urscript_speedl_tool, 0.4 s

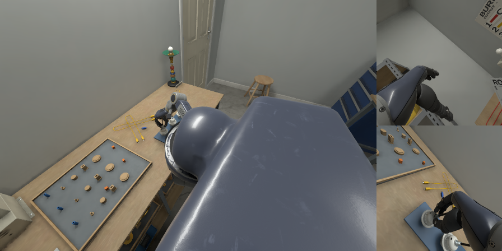R -162 615 592, 1 100 0, -98 1 21, 14, tips 15 33 124, 24 61 125, 6 61 126, -10 41 64, -22 40 57. L -500 328 -386, -56 62 -55, 58 77 27, 96, tips 15 12 123, 21 -106 124, 4 -106 125, -13 -107 122, -28 -104 102. Base. Head -70 46. Camera 721, 0 72 69, 100 0 0

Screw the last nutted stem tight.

speedl(in_tool([-0.002, 0.002, 0.001, 0.00, 0.00, -1.40]), a=5) # right
rq_move(219) # right
set_thumb([0.000, 0.000, 0.000]) # right
set_index([0.000, 0.000, 0.000]) # right
set_middle([0.000, 0.000, 0.000]) # right
set_ring([0.000, -0.004, 0.002]) # right
set_little([0.000, 0.000, 0.000]) # right
speedl(in_tool([0.002, 0.000, -0.001, 0.00, 0.00, 0.00]), a=5) # left
rq_move(0) # left
set_thumb([0.000, 0.000, 0.000]) # left
set_index([0.000, 0.000, 0.000]) # left
set_middle([0.000, 0.000, 0.000]) # left
set_ring([0.000, 0.000, 0.000]) # left
set_little([0.000, 0.000, 0.000]) # left
set_base([0.000, 0.000, 0.000])
set_head([0.00, 0.00])
